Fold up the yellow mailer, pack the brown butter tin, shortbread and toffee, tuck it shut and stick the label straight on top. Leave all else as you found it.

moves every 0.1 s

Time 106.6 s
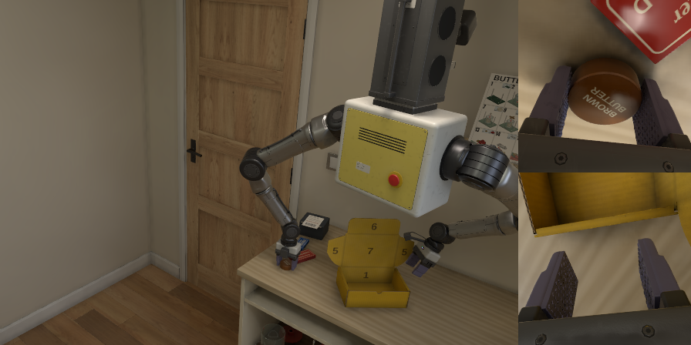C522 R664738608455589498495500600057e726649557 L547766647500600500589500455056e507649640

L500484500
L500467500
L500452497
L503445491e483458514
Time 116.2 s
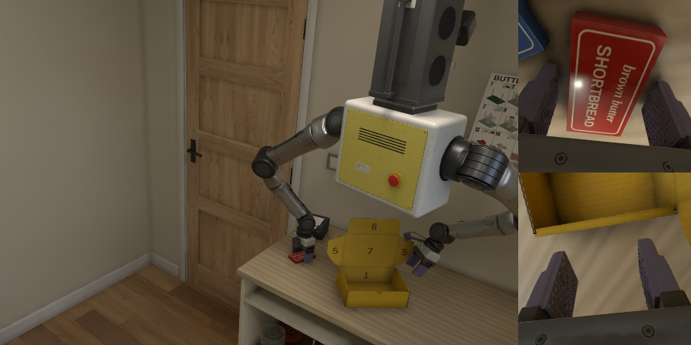C522 R664738608455589498495500600057e726649557 L565766665500600500552500415072e519653657

hold
hold
hold
hold
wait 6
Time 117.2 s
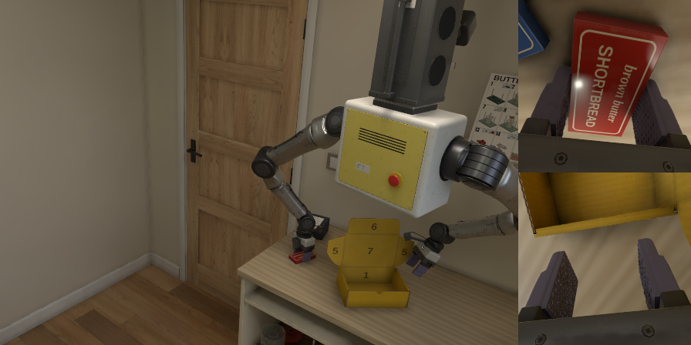C522 R664738608455589498495500600057e726649557 L565766665500600500552500415055e519653657

L500498500
L500484500
L499467500
L498450498
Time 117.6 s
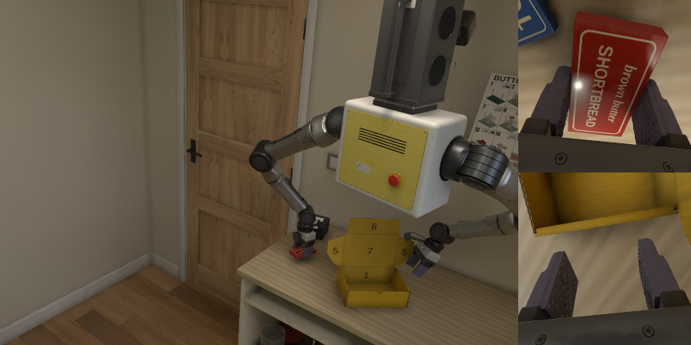C522 R664738608455589498495500600057e726649557 L565756665500600500552500415055e517647659

L498444490500499500500
L495457470500491500500
L492477449500483500500
L491492435500479500500
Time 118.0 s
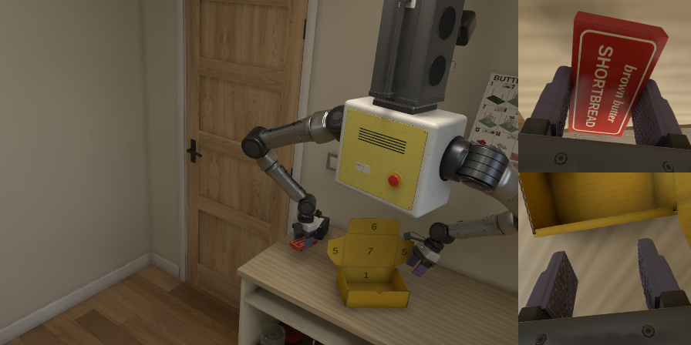C522 R664738608455589498495500600057e726649557 L562741650500600500565500424055e509634661

L492497434500478500500
L495500435500479500500
L500500434500479500500
L507500435500479500500
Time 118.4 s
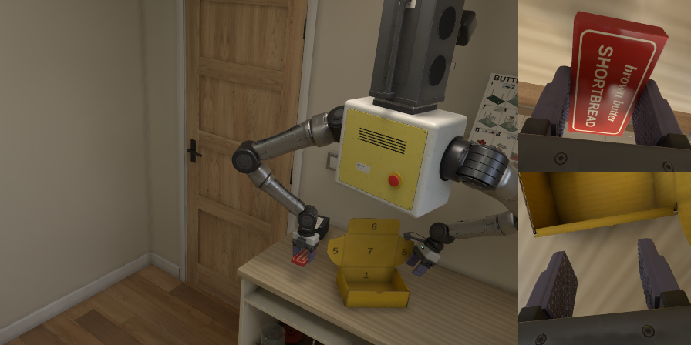C522 R664738608455589498495500600057e726649557 L561740622500600500586500449055e500640636

L515500439500478499500e498519430
L534501454500478499500e511528437
L552501472500478500500e525539444
L564501485500478500500e536545451
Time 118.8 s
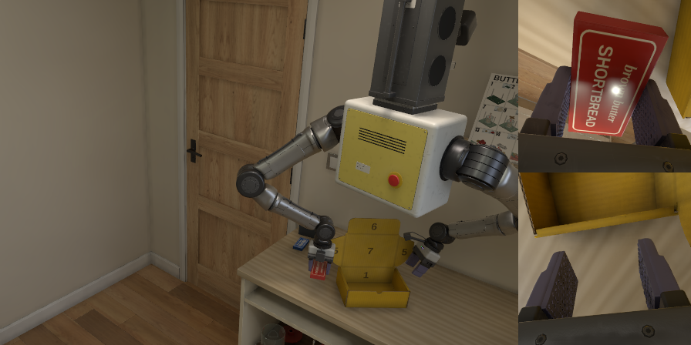C522 R664738608455589498495500600057e726649557 L574741605500600501597500475055e504652609

L565500489500479500500e544544456
L565501492500480500500e550542460
L566501495500481500500e555539466
L566503501500487499500e557537479
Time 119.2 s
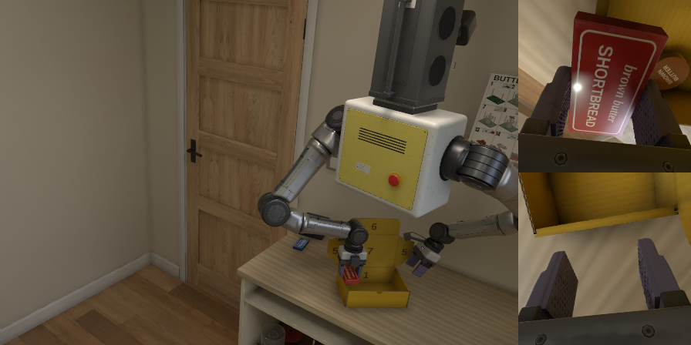C522 R664738608455589498495500600057e726649557 L602741601500600500600500506055e525670591

L565504507500495499500e558534493
L564504512e559531503
L562504512e559527507
L553504511e551520508
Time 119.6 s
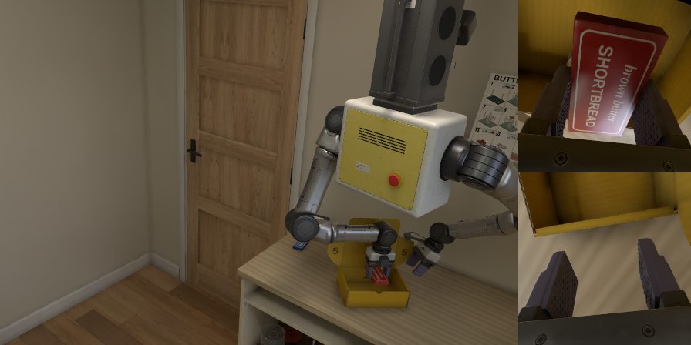C522 R664738608455589498495500600057e726649557 L629743605500600500599500510055e550684590

L540503509
L522501505
hold
hold
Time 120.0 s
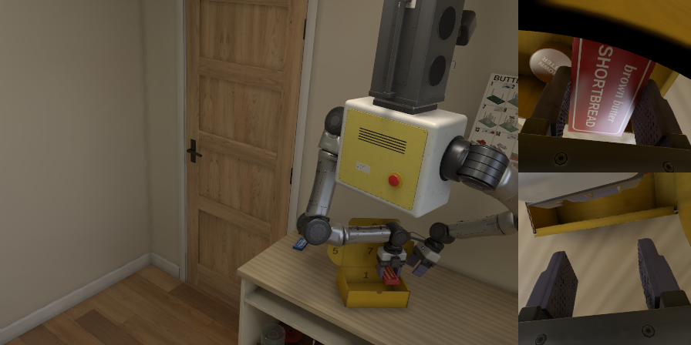C522 R664738608455589498495500600057e726649557 L641744607500600500599500510055e561687592

L499500500
L500502501
L500510503
L499520506500499500500
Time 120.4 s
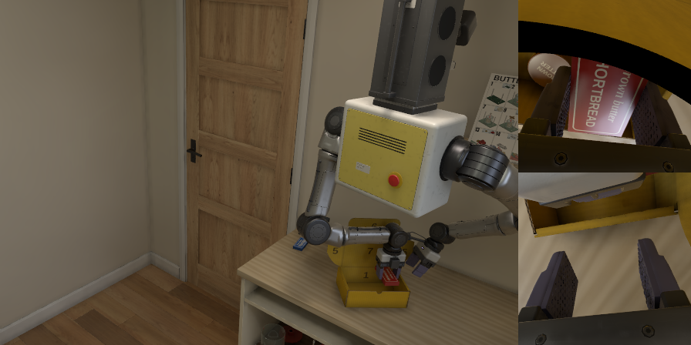C522 R664738608455589498495500600057e726649557 L641747608500600500599500510055e561687592

L500531505
L500537502
L500534500
L500527500
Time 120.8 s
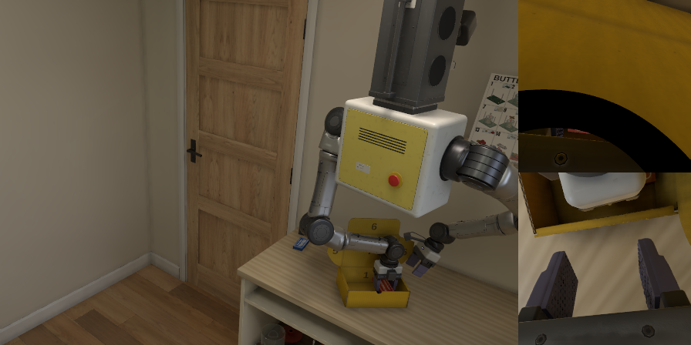C522 R664738608455589498495500600057e726649557 L641760609500600500599500511055e564688594

L500518500
L501510500
hold
L500501500
hold
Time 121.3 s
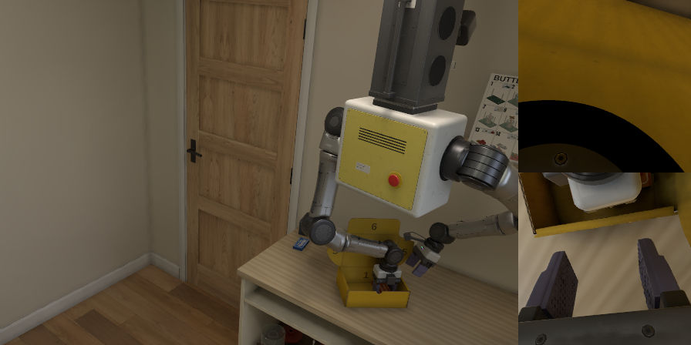C522 R664738608455589498495500600057e726649557 L641765609500600500599500511055e566689594

hold
L500500500
hold
hold
hold
L500500500500500500512
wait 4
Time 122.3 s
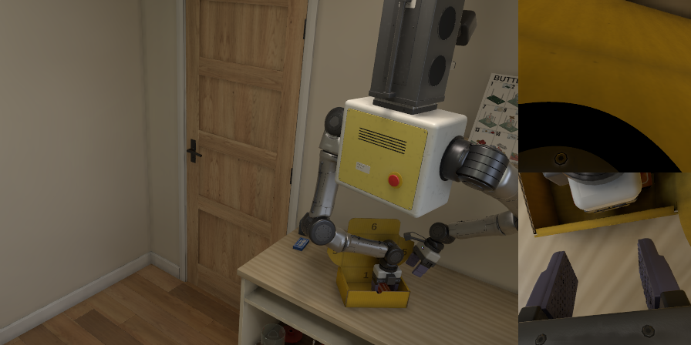C522 R664738608455589498495500600057e726649557 L641765609500600500599500511067e566689594

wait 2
L500499500
L500492500
L500478500
L497463499500501500500
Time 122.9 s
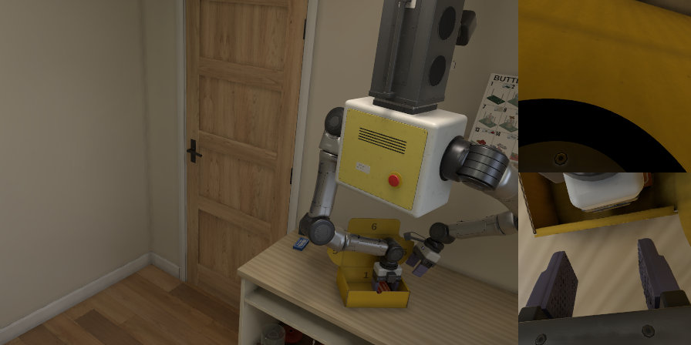C522 R664738608455589498495500600057e726649557 L641761609500600500599500511067e564688593

L491450496500503500500
L478450494500505501500e470492495
L459466493500506501500e455487500
L443483494500507500500
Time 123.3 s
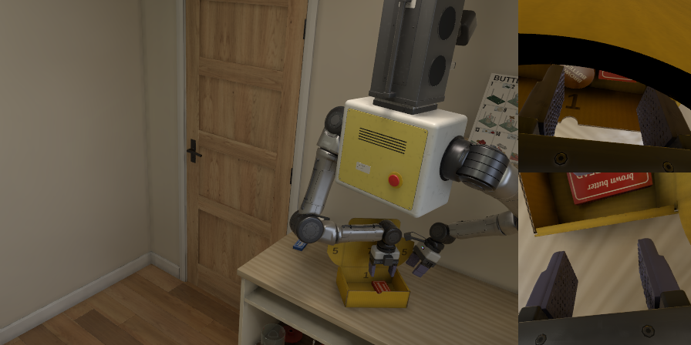C522 R664738608455589498495500600057e726649557 L634743607500600500600500506067e552685592

L436494493500507500500
L435499494500507500500
L435501494500507500500
L435500495500507501500e445462513
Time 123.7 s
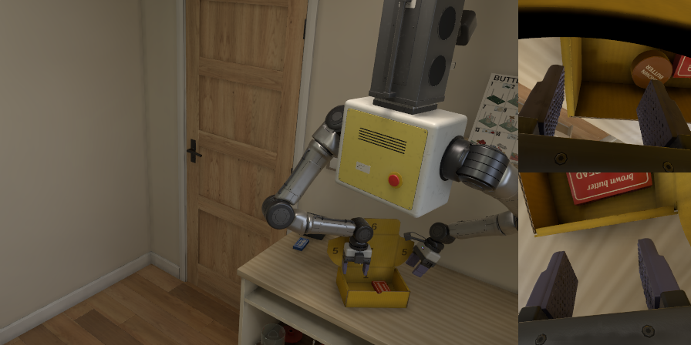C522 R664738608455589498495500600057e726649557 L604741604501600500600499494067e526672594

L436500496500506501500e449460517
L437502501500506500500
L437503508500507500500
L443504521500507500500
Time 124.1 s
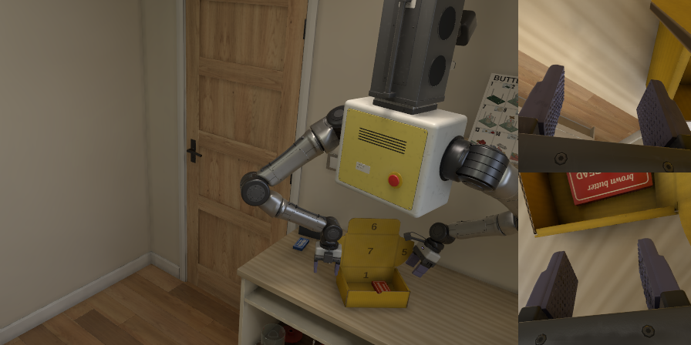C522 R664738608455589498495500600057e726649557 L576741605500600500599500485067e506654603

L458504539500507500500
L474504553500508500500e489482557
L486503561500507500500e498488561
L493504564500507501500e504491558
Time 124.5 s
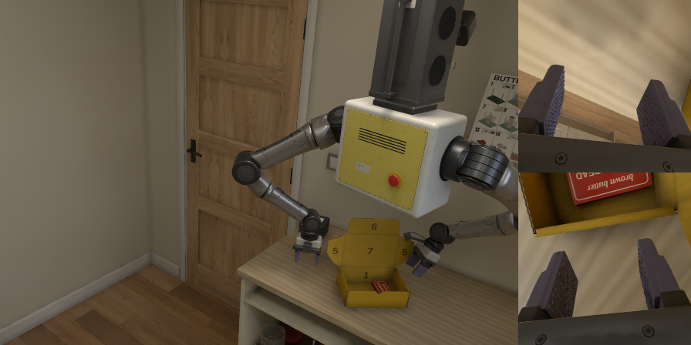C522 R664738608455589498495500600057e726649557 L564743622501600500597500475067e500645625

L497506564500507501500e509492554
L498508564500507500500
L498509564500506500500
L498509564500507500500
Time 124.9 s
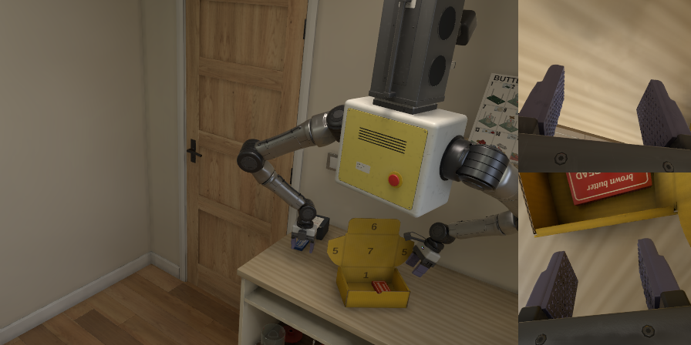C522 R664738608455589498495500600057e726649557 L562746653500600500593500464067e505642646

L498509563500507500500
L498509559500506500500
R500500500 L499508550500505500500
L499505535500504500500
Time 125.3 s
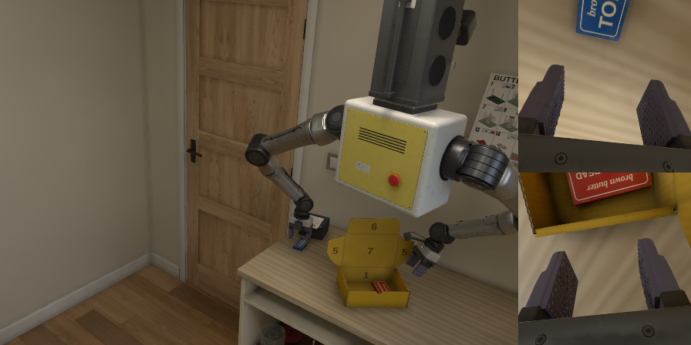C522 R664738608455589498495500600057e726649557 L562750678500600500590500456067e513641660

L499502517
hold
hold
hold
hold
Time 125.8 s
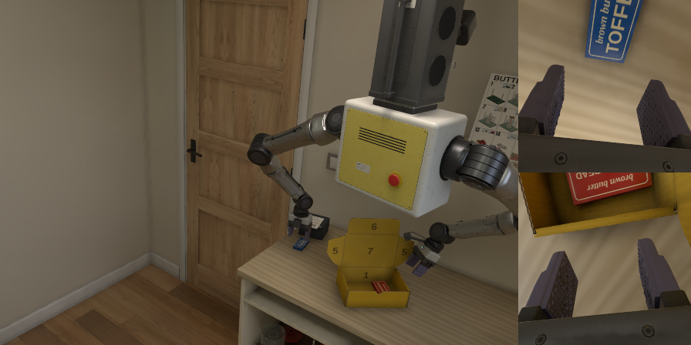C522 R664738608455589498495500600057e726649557 L562750683500600500589500454067e514641662

L506512510
L511525521500499500500
L513533522
L509533516
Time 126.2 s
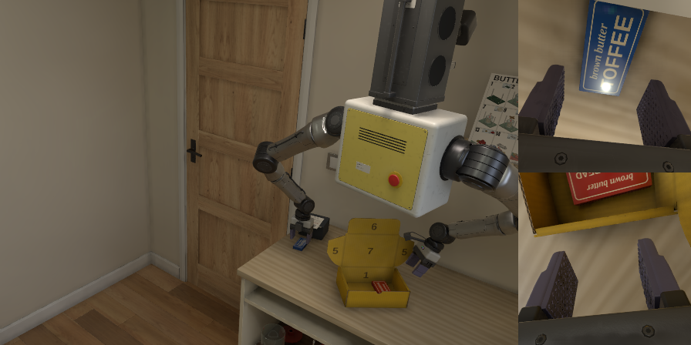C522 R664738608455589498495500600057e726649557 L566759689500600500589500455067e521651660

L505523509
L502512504
L499504502
hold
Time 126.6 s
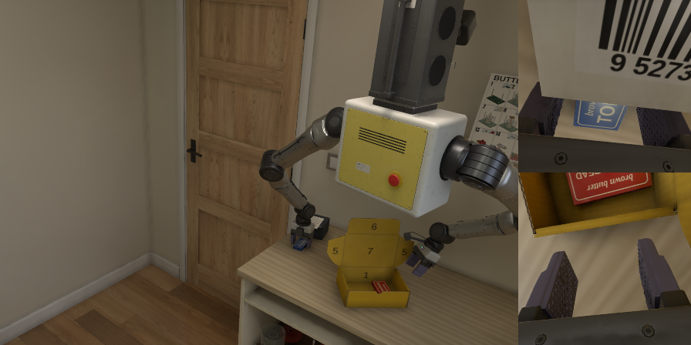C522 R664738608455589498495500600057e726649557 L567766692500600500589500455067e526657659

hold
hold
L500500500501500500474
hold
hold
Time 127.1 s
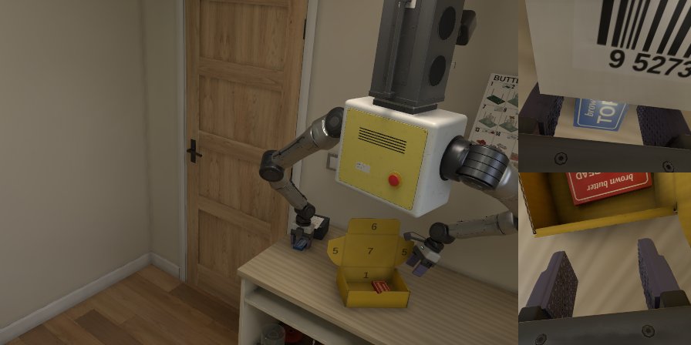C522 R664738608455589498495500600057e726649557 L567766692500600501589500455067e526657659

L500499500
hold
hold
hold
hold
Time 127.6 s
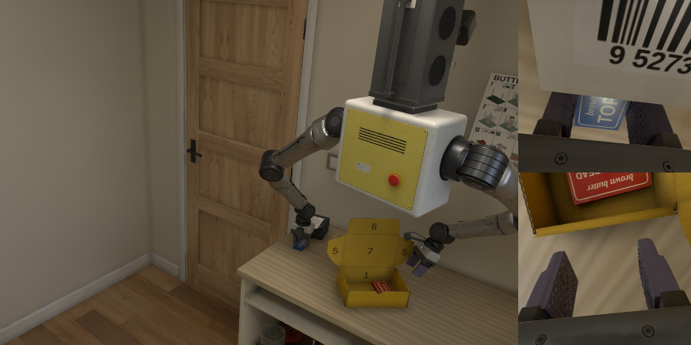C522 R664738608455589498495500600057e726649557 L567766692500600501589500455044e526657659

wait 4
L500498499
L497485494
L495468489
L494450488
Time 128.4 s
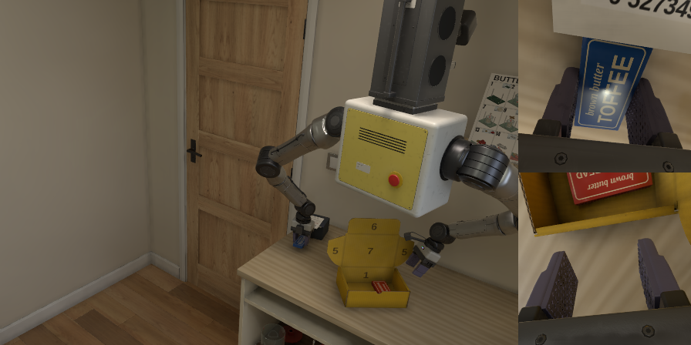C522 R664738608455589498495500600057e726649557 L566759689500600501589500455044e521651660

L496443484499499500500
L498457465499497500500
L499477444499495500500
L498492431499494500500
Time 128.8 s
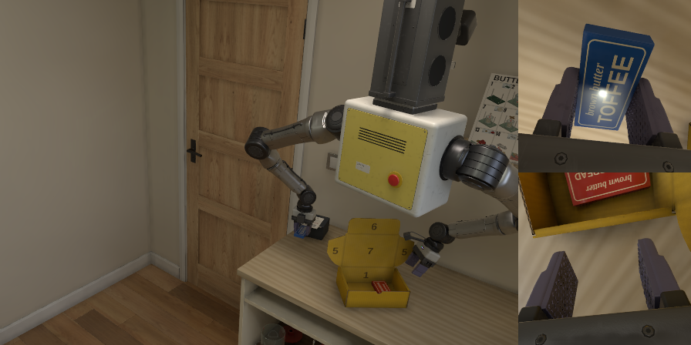C522 R664738608455589498495500600057e726649557 L564741675500600500591500459044e511635662

L498498431500494500500
L498500432500494500500
L499500431500493500500
L499500431500493500500
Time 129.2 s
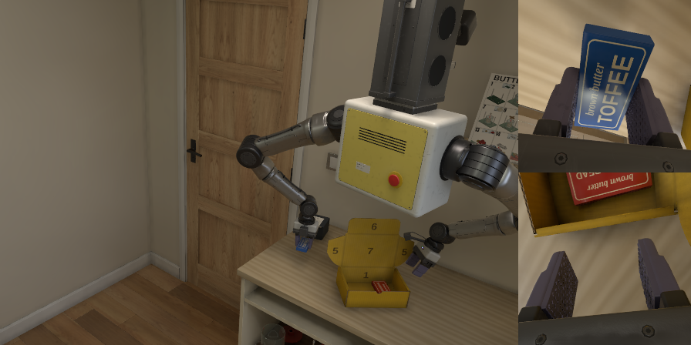C522 R664738608455589498495500600057e726649557 L563741646500600500595500468044e503640644

L501500431500494500500
L505500432500494500500
L510500435500494500500e499514443
L527501446499494500500e510523448
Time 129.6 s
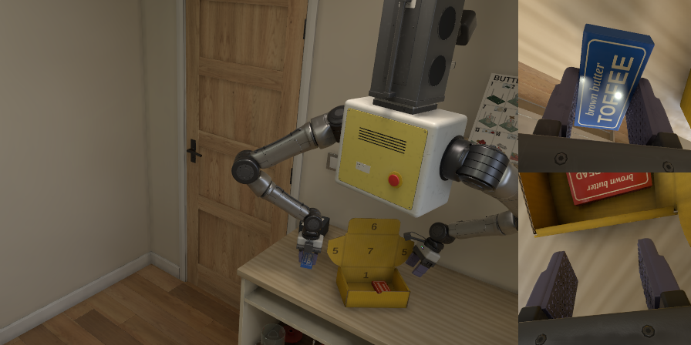C522 R664738608455589498495500600057e726649557 L565741616500600501597501477044e500646619

L546501461500493500500e523535454
L561501475500493499500
L565502486500494499500
L567504496500496500500
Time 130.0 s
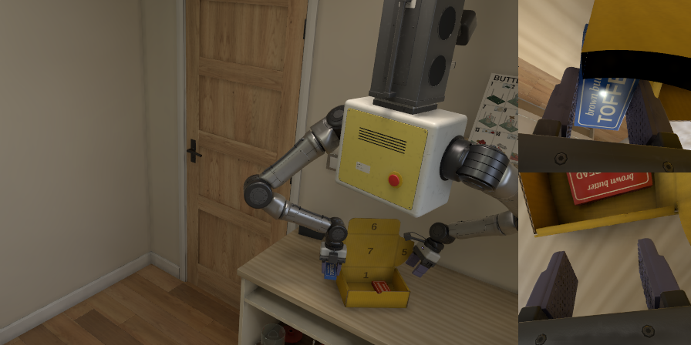C522 R664738608455589498495500600057e726649557 L588741604500600501599500486044e513662602

L566506502499498500500
L557506506499499500500e548536498
L543506507e538526502
L523504504
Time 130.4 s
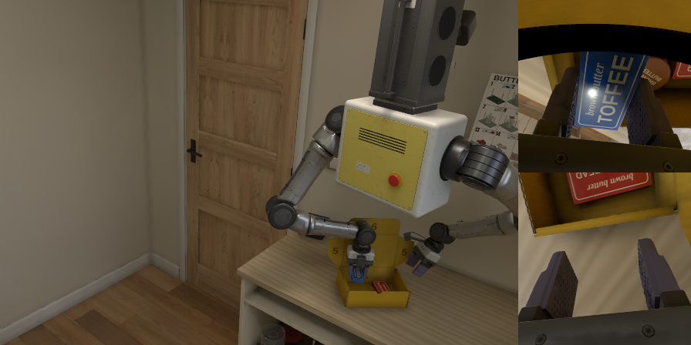C522 R664738608455589498495500600057e726649557 L612744605500600500599500489044e533678599

L507501501
hold
hold
L499509506
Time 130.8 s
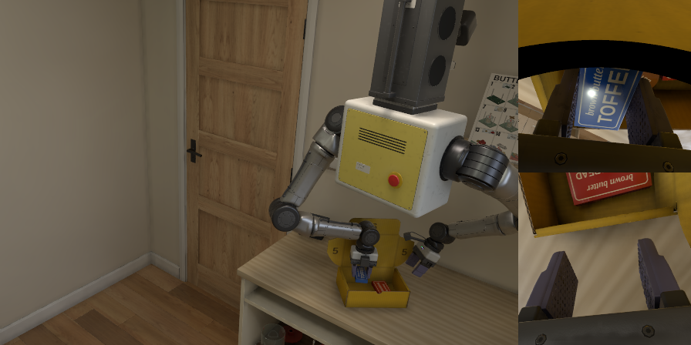C522 R664738608455589498495500600057e726649557 L614744605500600500599500488044e535679599

L499520510
L500531509
L500537504
L500535501
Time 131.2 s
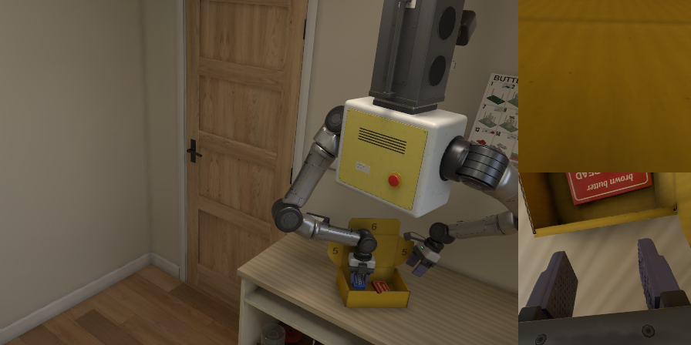C522 R664738608455589498495500600057e726649557 L614757609500600500599500488044e538681601

L500528501
L500518500e506503504
L499509500
L500503501
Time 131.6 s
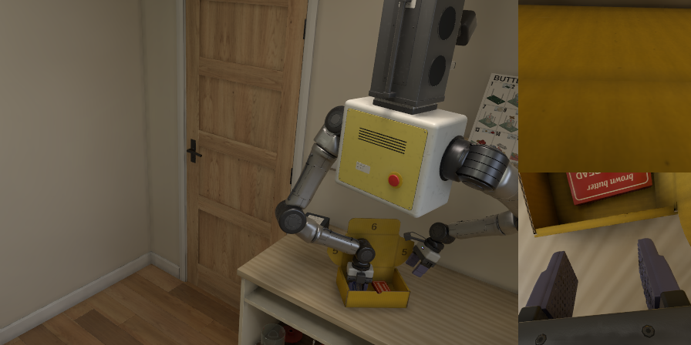C522 R664738608455589498495500600057e726649557 L614765609500600500599500489044e541682602

L500502500500501500500
hold
hold
L500500500500500500500
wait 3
L500500500500500500510
L500500500500500500508
hold
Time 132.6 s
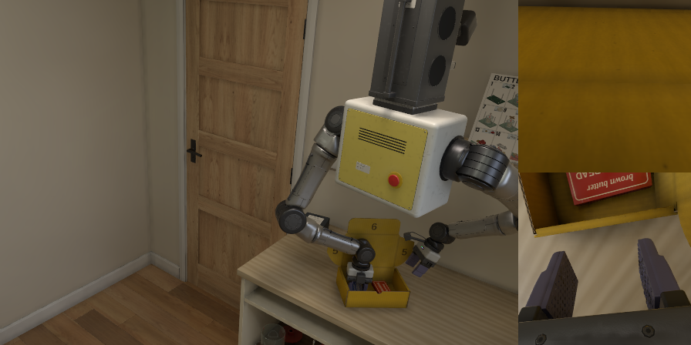C522 R664738608455589498495500600057e726649557 L614765609500600500599500488044e541682602

hold
hold
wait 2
L500499500
L499498500
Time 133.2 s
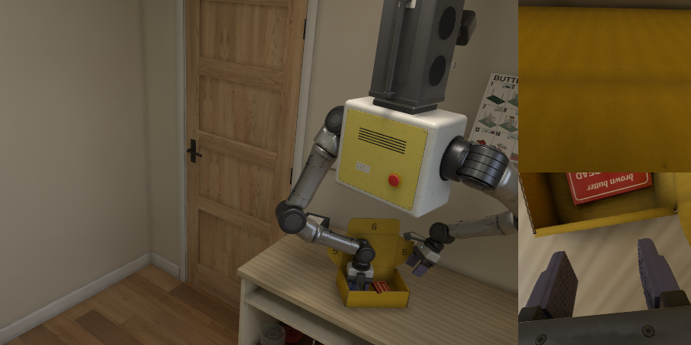C522 R664738608455589498495500600057e726649557 L614765609500600500599500488052e541682602

L499485500
L499469499500501500500
L499459496502507502500
L497457492504515504500
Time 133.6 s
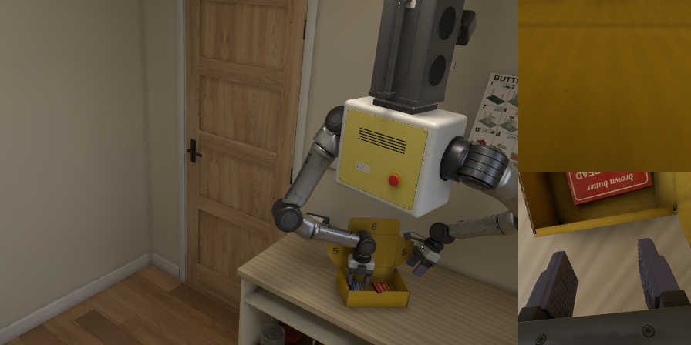C522 R664738608455589498495500600057e726649557 L614756608500600501599500487052e537680601

L496464489507523506500e493498511
L494475489509530508500e498500516
R497507500 L491483489509533509500e499501517
R493516500 L486487489509533509500e497499517
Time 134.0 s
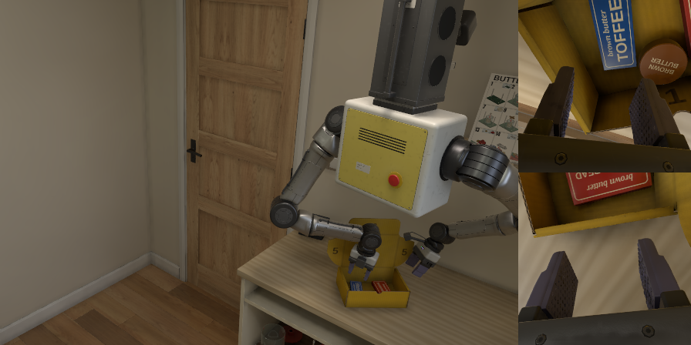C522 R664739608455589498495500600057e726649557 L611742603492599515584515448052e535680607

R489521499 L479490490509533510500e493496518
R490520500 L475493491510533510500e490494519
R494517500 L473496493509533509500
R498514500 L471498494509533509500
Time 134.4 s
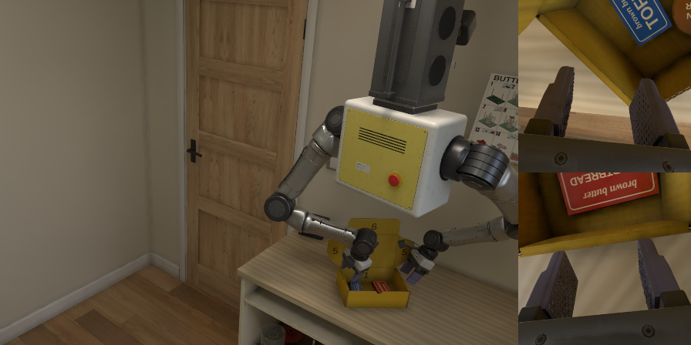C522 R660747608455589498495500600057e720655558 L601739600491594533546534418052e531678615

R499512500 L471498499509532509500
R500511500 L470499504510530509500
R500508500 L464500521510520506500
L458501537509508503500e477477535
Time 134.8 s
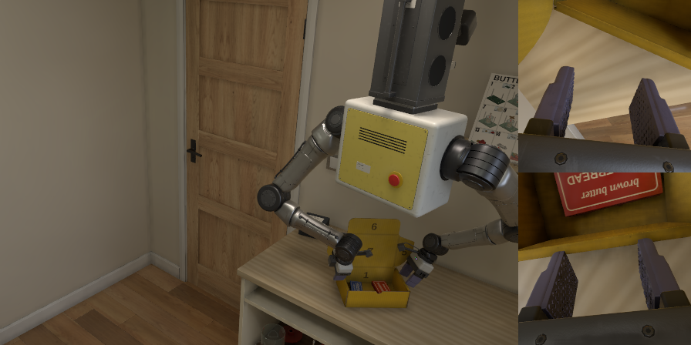C522 R660750608454589498495500600056e719657558 L588738602497587549506549413052e525672624

L460501543508501501500e479476534
L469501536507500501500e485480526
L481500522
hold
